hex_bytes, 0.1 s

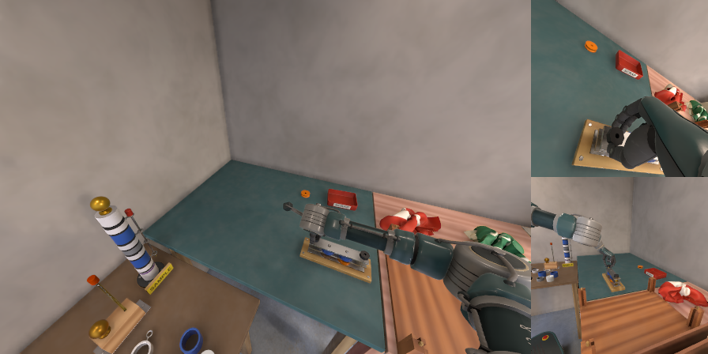R 192 577 427, 0 100 -1, 64 1 76, 23, tips 16 26 124, 24 64 126, 6 64 126, -9 40 61, -21 40 55. Base. Camera 1452, 0 57 82, 100 0 0

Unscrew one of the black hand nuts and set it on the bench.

80080080080680C56AEA0800800800800800800800800800800800800800800800800800800
